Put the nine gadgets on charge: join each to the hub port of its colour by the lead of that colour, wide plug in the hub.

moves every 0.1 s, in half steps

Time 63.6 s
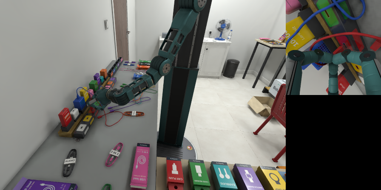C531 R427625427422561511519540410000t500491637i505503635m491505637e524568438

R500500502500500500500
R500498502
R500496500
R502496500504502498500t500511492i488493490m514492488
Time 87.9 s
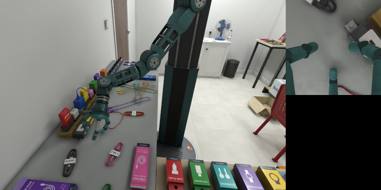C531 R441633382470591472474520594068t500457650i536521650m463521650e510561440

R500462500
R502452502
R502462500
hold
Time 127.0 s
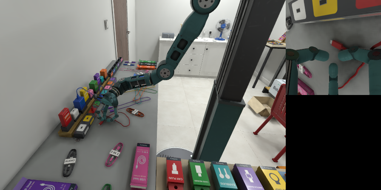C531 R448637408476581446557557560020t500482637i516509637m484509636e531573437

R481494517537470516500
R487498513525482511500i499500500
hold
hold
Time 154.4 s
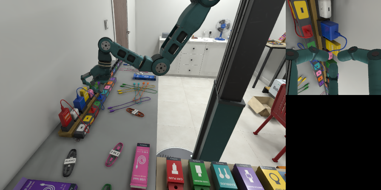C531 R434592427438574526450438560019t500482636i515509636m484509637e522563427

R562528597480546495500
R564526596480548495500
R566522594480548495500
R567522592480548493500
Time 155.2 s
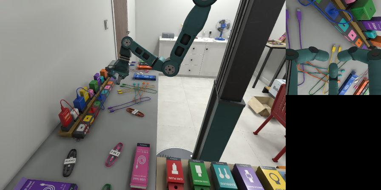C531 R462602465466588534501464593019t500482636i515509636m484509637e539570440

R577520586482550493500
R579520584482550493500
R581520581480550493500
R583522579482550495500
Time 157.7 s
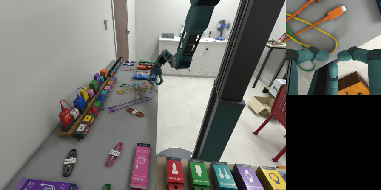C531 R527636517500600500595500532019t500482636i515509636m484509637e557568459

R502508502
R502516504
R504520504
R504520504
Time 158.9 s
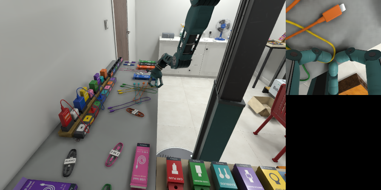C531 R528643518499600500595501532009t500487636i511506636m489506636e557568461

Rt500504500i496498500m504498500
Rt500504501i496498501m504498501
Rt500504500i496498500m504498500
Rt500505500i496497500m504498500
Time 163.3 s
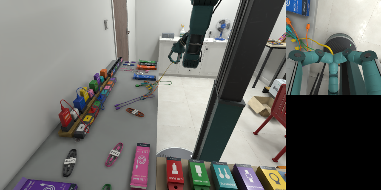C531 R563595529488599506591514460000t500492637i507504637m494504636e570568461

R459430490505522516500
R465438492505518510500
R469450492502514506500
R478464493
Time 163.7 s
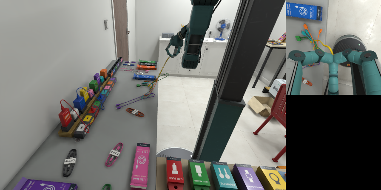C531 R556583527483598511584520450000t500492637i507504637m494504636e569568459

R484474497500504502500
R492484498
hold
hold
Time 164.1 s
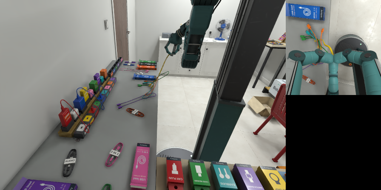C531 R554580527482598511583521449000t500492637i507504637m494504636e568568460

hold
hold
hold
hold
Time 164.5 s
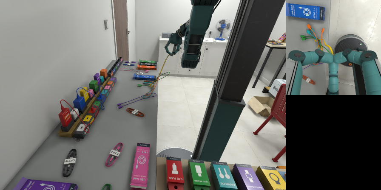C531 R554580527482598511583521449000t500492637i507504637m494504636e568568460

hold
hold
hold
hold
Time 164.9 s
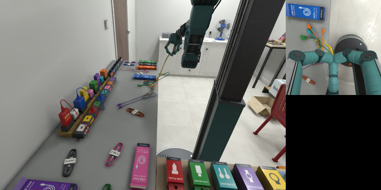C531 R554580527482598511583521449000t500492637i507504637m494504636e568568460

hold
hold
hold
hold
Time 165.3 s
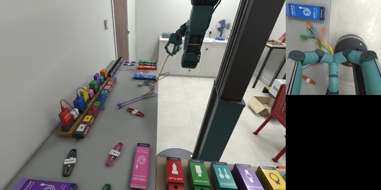C531 R554580527482598511583521449000t500492637i507504637m494504636e568568460

hold
hold
hold
hold
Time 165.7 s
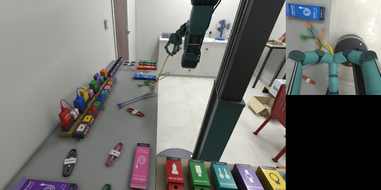C531 R554580527482598511583521449000t500492637i507504637m494504636e568568460

hold
hold
R492496496
R482492493
R471490492500504500500
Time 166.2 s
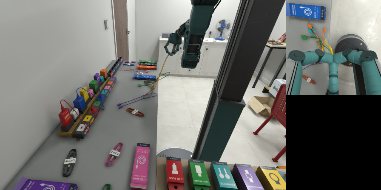C531 R552580526482598511583521449000t500492637i507504637m494504636e568568460

R467486490500506500500
R459482484
R451478481
R445478479500496500500
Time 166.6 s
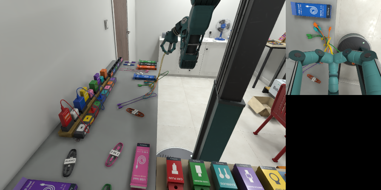C531 R544576523483598511582521447000t500492637i507504637m494504636e565568459

R445478479500492500500
R443478479500490502500
R443480479500488502500
R443482477500488502500
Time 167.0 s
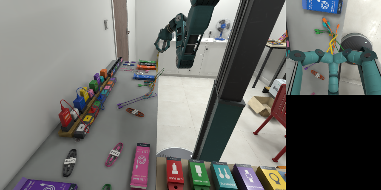C531 R532572519482598510585521452000t500492637i507504637m494504636e561568460

R442484475502488504500
R442482475502488508500
R446478475505484514500
R451470477507478518500
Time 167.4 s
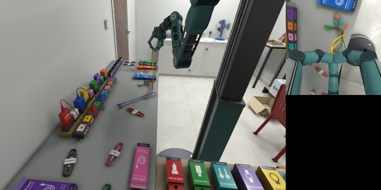C531 R521568514476597511588526461000t500492637i507504637m494504636e557568460

R455466479507472522500
R459458480505470520500
R465454482503470518500
R469456486503474512500
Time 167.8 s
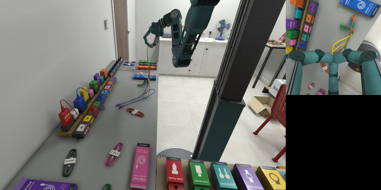C531 R512560510462592508590539481000t500492637i507504637m494504636e556567463

R475462487500482508500
R481470489500490504500
R488478493500494502500
R494488494
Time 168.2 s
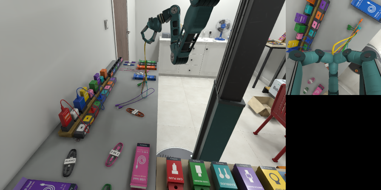C531 R507554508458591505590543489000t500492637i507504637m494504636e555565468

R498496498
hold
hold
hold
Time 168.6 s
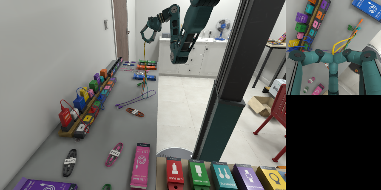C531 R507553507458590505590543490000t500492637i507504637m494504636e554564468

hold
hold
hold
hold
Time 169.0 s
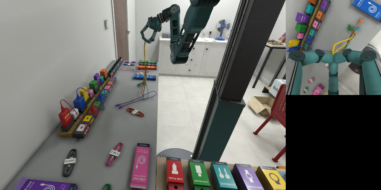C531 R507553507458590505590543490000t500492637i507504637m494504636e555564468

hold
hold
hold
hold
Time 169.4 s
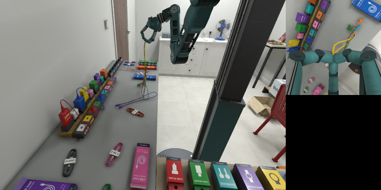C531 R507553507458590505590543490000t500492637i507504637m494504636e555564468

hold
hold
hold
hold
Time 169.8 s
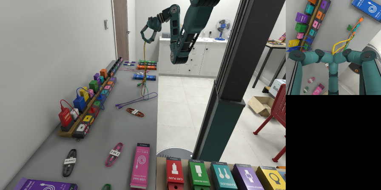C531 R507553507458590505590543490000t500492637i507504637m494504636e555564468

hold
hold
hold
hold
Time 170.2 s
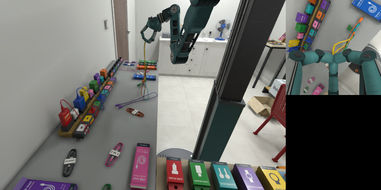C531 R507553507458590505590543490000t500492637i507504637m494504636e555564468

hold
R494490502
R490482505500500498500
R486474507
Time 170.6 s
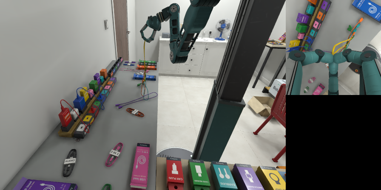C531 R506551508458591505590542489000t500492637i507504637m494504636e554563470

R484472509
R479462511500498502500
R475454513500498504500
R473450514500494508500
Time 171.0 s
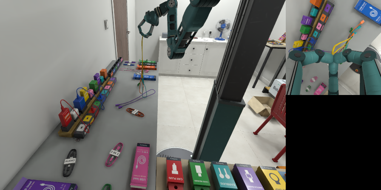C531 R502544510457590505590543490000t500492637i507504637m494504636e550559477

R473452514501490514500
R471452514501486518500
R471452514501484520500
R471450514501484520500
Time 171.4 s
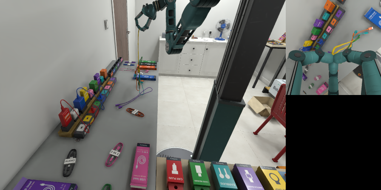C531 R496534513448585501585552499000t500492637i507504637m494504636e548553484

R471452514501486518500
R473458510499490512500
R476466507
R482474505500498502500
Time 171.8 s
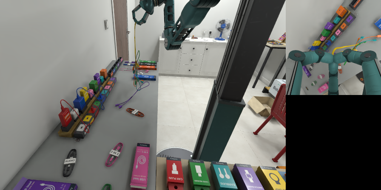C531 R490525515441580496580559504000t500492637i507504637m494504636e546548489

R488480505
hold
hold
hold
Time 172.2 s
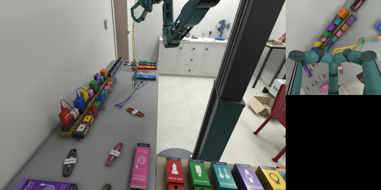C531 R488523516440580496580560505000t500492637i507504637m494504636e545546491

hold
hold
hold
hold
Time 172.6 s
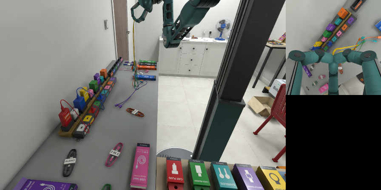C531 R488523516440580496580560505000t500492637i507504637m494504636e545546491

hold
hold
hold
R452498505
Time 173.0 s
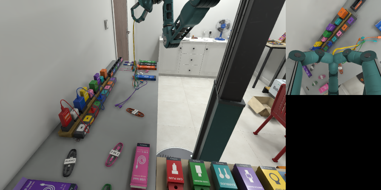C531 R489523516440580496580560505000t500492637i507504637m494504636e545546491

R424500508
R508510498
R605516488
R542494498
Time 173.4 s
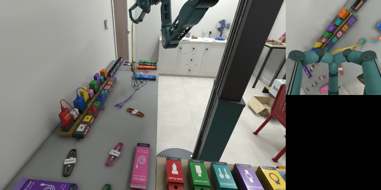C531 R489525515441580496580559505000t500492637i507504637m494504636e547548490

R430472508
R470490500
R569522488
R526508499
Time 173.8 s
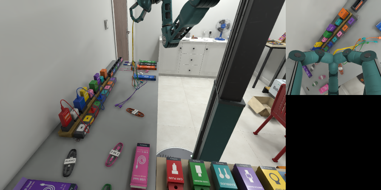C531 R489524515441580496580559505000t500492637i507504637m494504636e546547490

R422476510
R440480505
R526508495
R556516493
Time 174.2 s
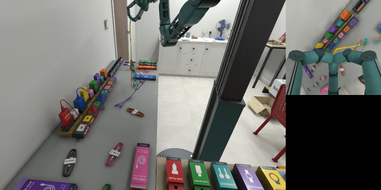C531 R484522516441580496580559505000t500492637i507504637m494504636e542545491

R534504496
hold
hold
hold
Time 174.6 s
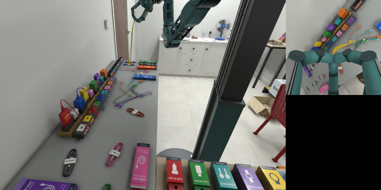C531 R489523515440580496580560505000t500492637i507504637m494504636e545546491

hold
R496502498
R498500498
R500500500
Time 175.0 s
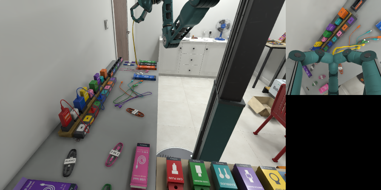C531 R488523515441580496580560505000t500492637i507504637m494504636e545546490

hold
hold
hold
hold
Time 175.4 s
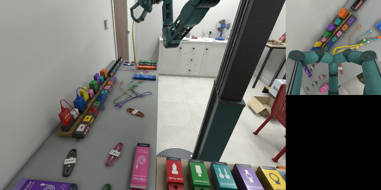C531 R488523516440580496580560505000t500492637i507504637m494504636e545546491

hold
hold
hold
hold
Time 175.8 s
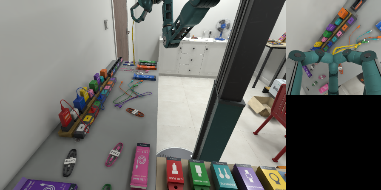C531 R488523516440580496580560505000t500492637i507504637m494504636e545546491

hold
hold
hold
hold
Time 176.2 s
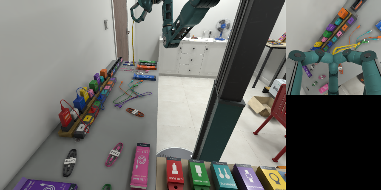C531 R488523516440580496580560505000t500492637i507504637m494504636e545546491

hold
hold
hold
hold
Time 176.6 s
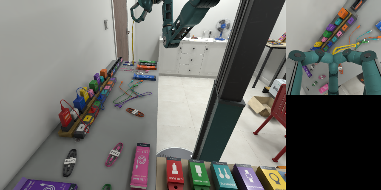C531 R488523516440580496580560505000t500492637i507504637m494504636e545546491

hold
hold
hold
hold
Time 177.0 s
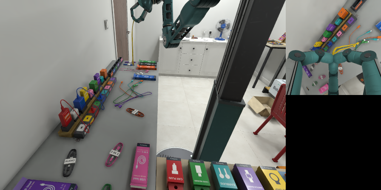C531 R488523516440580496580560505000t500492637i507504637m494504636e545546491

hold
hold
hold
R499504484500488502500
R498510468500474502500
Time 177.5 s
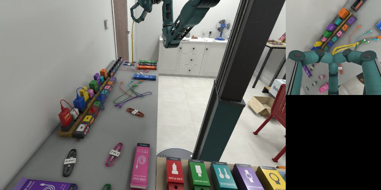C531 R488523514440580495580560507000t500492637i507504637m494504636e545547490

R493518454500470500500
R489520447500470500500
R484526429500472500500
R479532415500474500500
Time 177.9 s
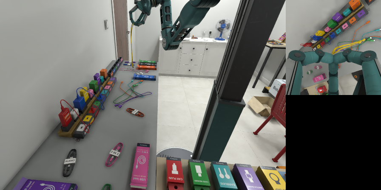C531 R486527503442580483576560524000t500492637i507504637m494504636e543550487

R479536407500476500500
R479536407498476500500
R479534407498476500500
R479534407500476500500
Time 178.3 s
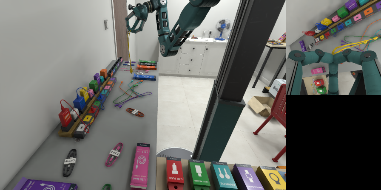C531 R481535484446580473571560536000t500492637i507504637m494504636e540557476

R479536409500478498500
R477534409502480498500
R473532409504484494500
R471532410505486490500
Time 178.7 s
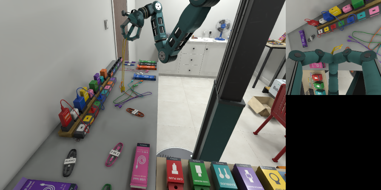C531 R477542465452581467567558547000t500492637i507504637m494504636e536562465

R471532408509486485500
R471532410511486485500
R471532410511488487500
R471532410509490489500
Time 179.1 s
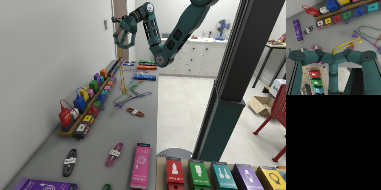C531 R471549446464588469567547557000t500492637i507504637m494504636e530564454

R473532409508494492500
R471530410508498494500
R471528410508504494500
R471528408512508491500
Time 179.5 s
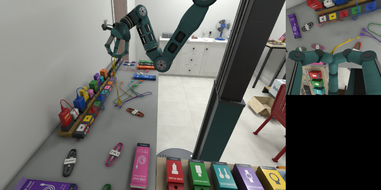C531 R465556427470592474569539561000t500492637i507504637m494504636e528565442

R469526408516510491500
R469522406522510491500
R469518406524508495500
R469518406524506499500
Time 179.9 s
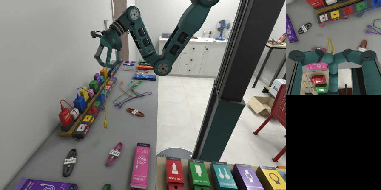C531 R459561409475596489575526561000t500492637i507504637m494504636e524564428

R469518408518504503500
R471520412514502503500
R482530427508500504500
R497542446504500504500
